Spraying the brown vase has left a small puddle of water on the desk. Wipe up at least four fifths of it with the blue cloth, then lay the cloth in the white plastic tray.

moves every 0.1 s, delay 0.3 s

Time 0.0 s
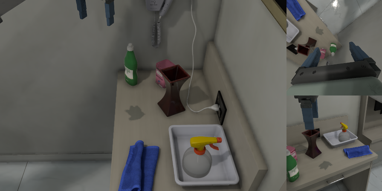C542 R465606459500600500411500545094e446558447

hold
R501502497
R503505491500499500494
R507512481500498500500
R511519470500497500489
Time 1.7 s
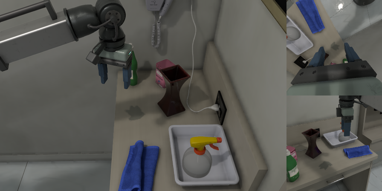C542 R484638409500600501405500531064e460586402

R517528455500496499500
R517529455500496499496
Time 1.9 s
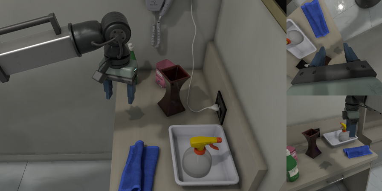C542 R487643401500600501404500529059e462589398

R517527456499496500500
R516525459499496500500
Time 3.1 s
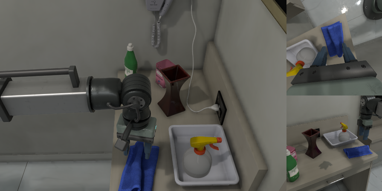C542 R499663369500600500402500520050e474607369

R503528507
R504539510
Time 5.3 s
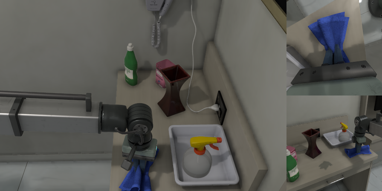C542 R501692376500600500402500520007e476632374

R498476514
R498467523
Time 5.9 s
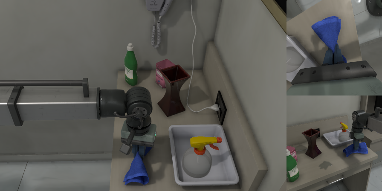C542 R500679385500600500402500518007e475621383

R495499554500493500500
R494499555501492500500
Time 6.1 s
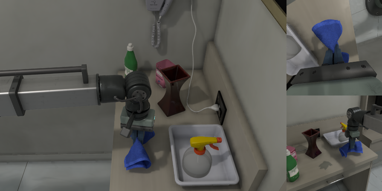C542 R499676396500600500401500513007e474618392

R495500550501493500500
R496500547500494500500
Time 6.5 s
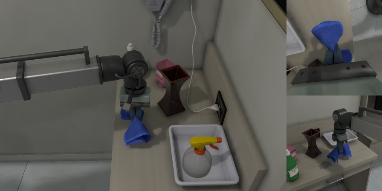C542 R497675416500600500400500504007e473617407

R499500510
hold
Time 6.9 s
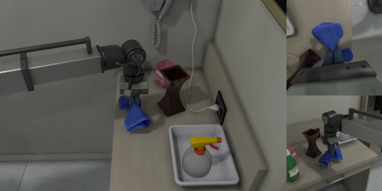C542 R496675429500600500400500498007e472617421

hold
hold
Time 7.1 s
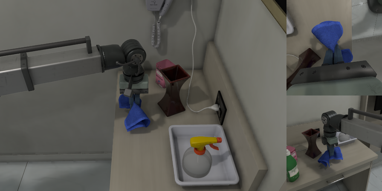C542 R496675429500600500400500498007e472617421

hold
R498506500
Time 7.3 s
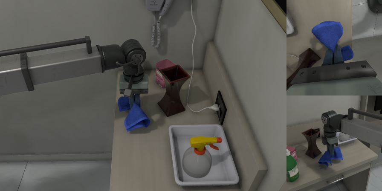C542 R496675429500600500400500498007e472617421

R495514501
R491523503
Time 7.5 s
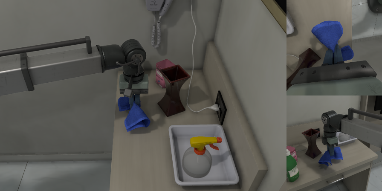C542 R496675429500600500400500498007e472617421

R489530504
R491529505
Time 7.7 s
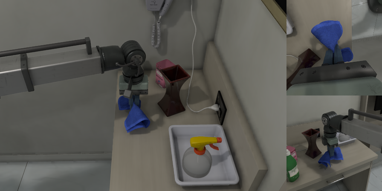C542 R495678429500600500400500498007e471620421

R494525506
R496517511
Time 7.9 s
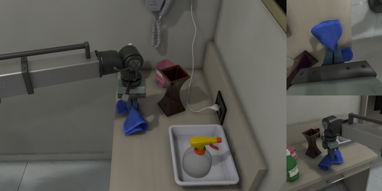C542 R493683430500600500400500498007e470622421

R498510516
R499505520500500501500
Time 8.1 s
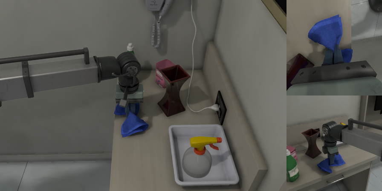C542 R491690431500600500400500498007e467630423

R500505522
R501505523
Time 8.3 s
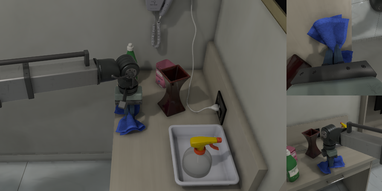C542 R490691434501600500400501498007e467631425

R504505522
R511505517
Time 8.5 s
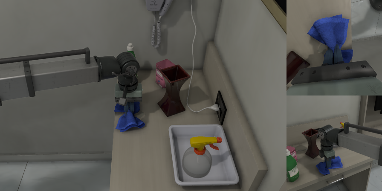C542 R490691438500600500400500498007e467631429

R518505509
R522505501
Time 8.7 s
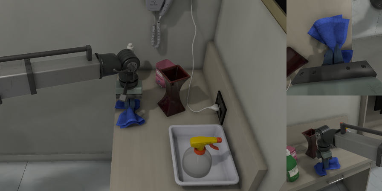C542 R491691443500600500400500498007e468631433

R520505494
R514505486
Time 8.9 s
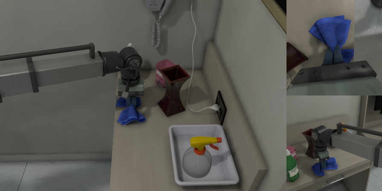C542 R493691445500600500400500498007e470631434

R508505480
R504505477
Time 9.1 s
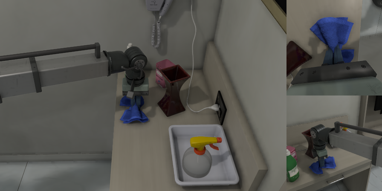C542 R498691444499600500400499498007e476631434

R502505476
R501503476
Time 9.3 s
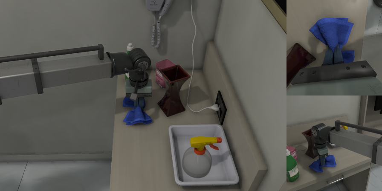C542 R499691442499600501400499498007e477631433

R501500476499501500500
R501488479499505500500
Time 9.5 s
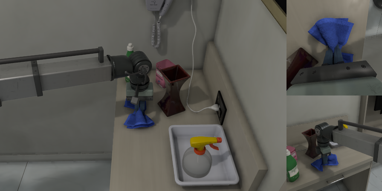C542 R500691436500600501400500498007e477631427

R503475483499509500500
R507466482499513500500
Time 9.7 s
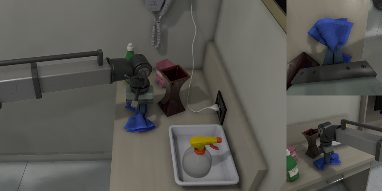C542 R500691431500600501400500499007e477631423

R510465478500515500500
R513473478500516500500
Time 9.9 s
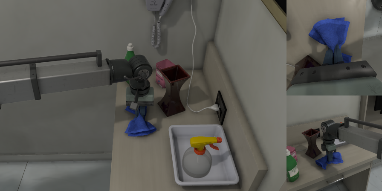C542 R500688429500600501400500503007e477630421

R516481477500518500500
R520485475500519500500
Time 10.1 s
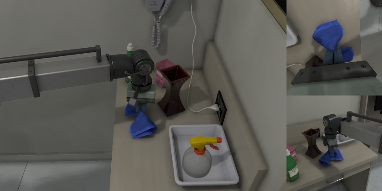C542 R502680425500600500401500513007e478623418

R520488473500519500500
R522488472499519500500
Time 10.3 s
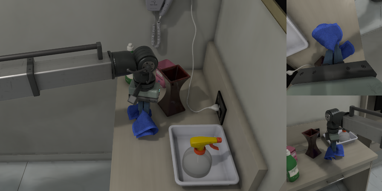C542 R506674418500600500404500529007e482616412

R522488472499519500500
R520488474500518500500
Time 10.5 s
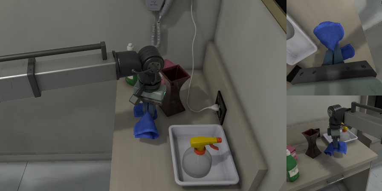C542 R510671413500600501409500542007e486614407

R517489477500516500500
R513492484500511500500
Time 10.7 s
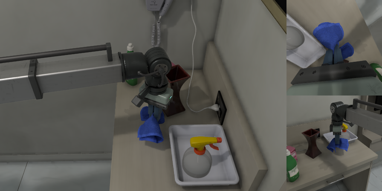C542 R515669407500600500416500555007e491612402

R509496489500507500500
R503498495
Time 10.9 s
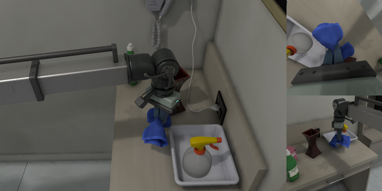C542 R519666402500600500423500564007e494610397

hold
hold
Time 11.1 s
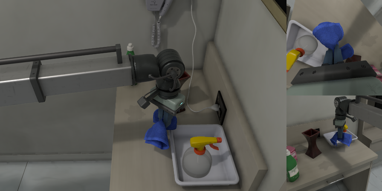C542 R521665399500600500427500569007e496609395

hold
hold
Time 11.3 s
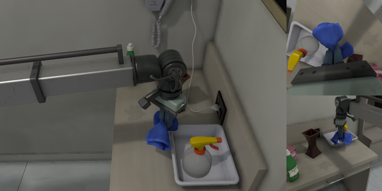C542 R521665398500600500428500569007e496609394

R500500500500501500500
hold
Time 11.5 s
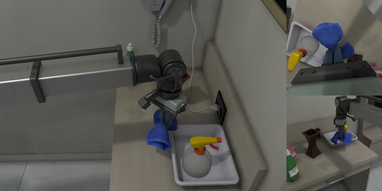C542 R521665398500600500428500569007e496609395

hold
hold
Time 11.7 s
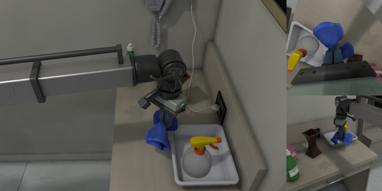C542 R521665398500600500428500569007e496609395

R503500501499502500500
R507500501499505499500
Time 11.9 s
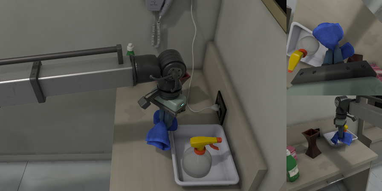C542 R521665398500600500428500570007e496609395

R512500500498510499500
R517500499498514499500
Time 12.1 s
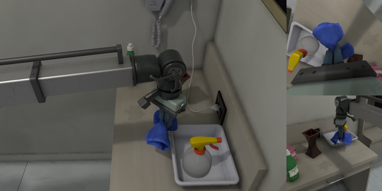C542 R521665398500600500428500570007e496609395

R521500500497517499500
R522500500497519499500
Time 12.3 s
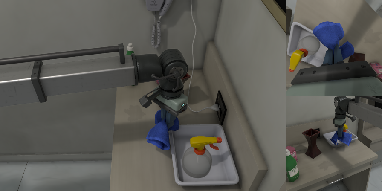C542 R524665399501600499434502575007e499609396

R523500500497519498500
R522500499497519498500
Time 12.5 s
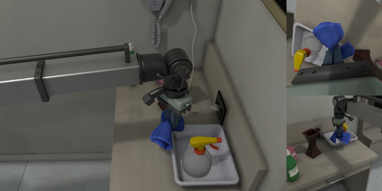C542 R528665398501600497443503582007e503609397

R521500500497519499500
R521501500497519499500
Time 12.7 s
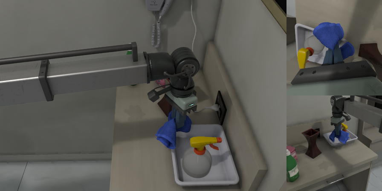C542 R533665398502600494456506590007e508609398

R519503499496520498500
R516506499497519498500
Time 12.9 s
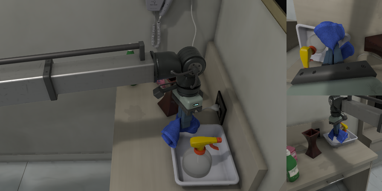C542 R537665398501600492469508595007e512609399

R515512500498514499500
R515520500498509499500
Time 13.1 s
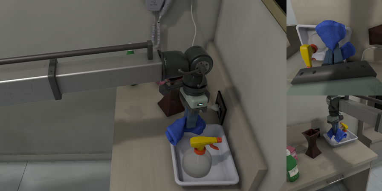C542 R542666398501599489483511598007e517609401

R511530500
R506537500500501500500
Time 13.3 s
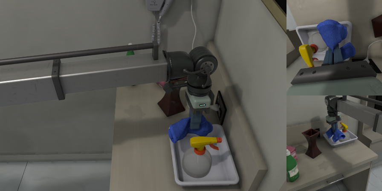C542 R545668398500599487494513599007e520611401

R503536500
R501526500500500500535
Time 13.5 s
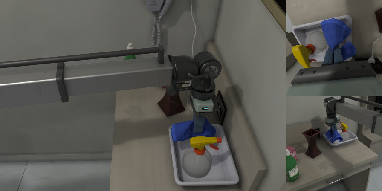C542 R548674398501599486498514599007e523617402

R500520500
R500515500
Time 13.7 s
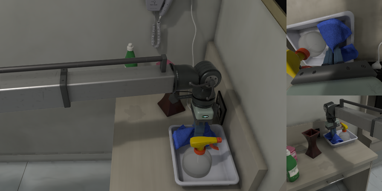C542 R548680398500599486498514599007e523621402

R500509500
hold
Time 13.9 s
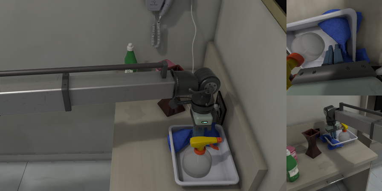C542 R548686398500599486498514599007e524628402

hold
hold
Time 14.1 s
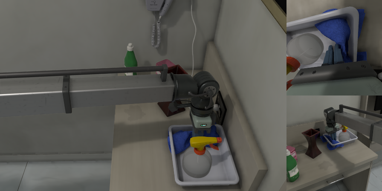C542 R548689398500599486498514599016e524630402

hold
hold
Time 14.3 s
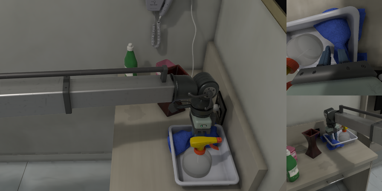C542 R548689398500599486498514599030e524630402

hold
R500495501
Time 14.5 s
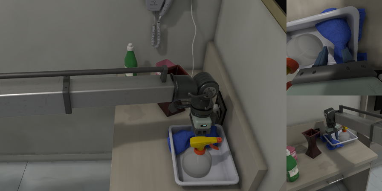C542 R548689398500599486498514599042e524630402

R500489502
R500479503
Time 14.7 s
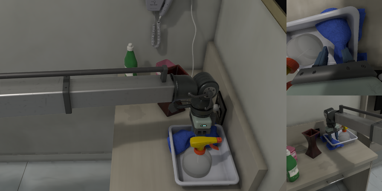C542 R548689398500599486498514599042e524630402

R499470504500500500503
R497461506
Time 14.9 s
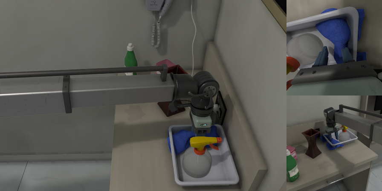C542 R548686399500599486498514599042e524628402

R493457507500500500518
R488455509
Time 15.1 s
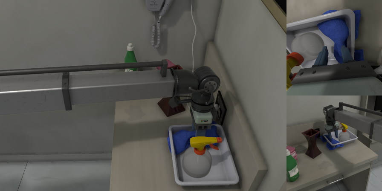C542 R548680399500599486498514599042e523622403

R484458510500500500517
R482462510
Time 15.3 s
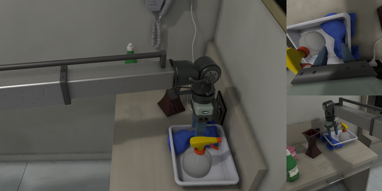C542 R547671401501599486498514599054e522614404

R484470508500500500506
R488480505
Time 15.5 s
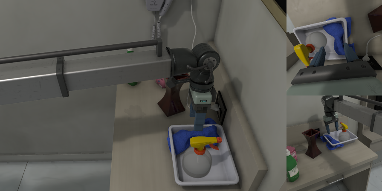C542 R544661403501599486498514599069e519606406

R493487503
R497494501
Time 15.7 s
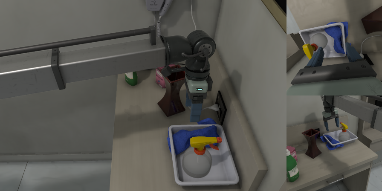C542 R541656405501599486498514599075e517602407

hold
hold
